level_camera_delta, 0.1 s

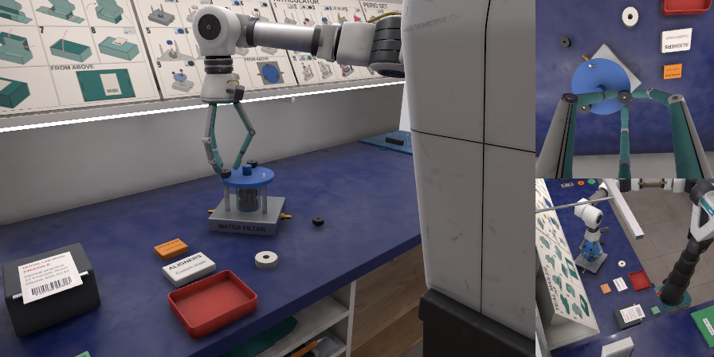R -102 256 785, 0 100 0, -100 0 -7, 32, tips 0 -23 199, 19 12 199, -19 11 199. Base. Camera 408, -1 35 94, 100 2 0

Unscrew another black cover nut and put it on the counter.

R500511500500500500503t500500500i502501500m498501500
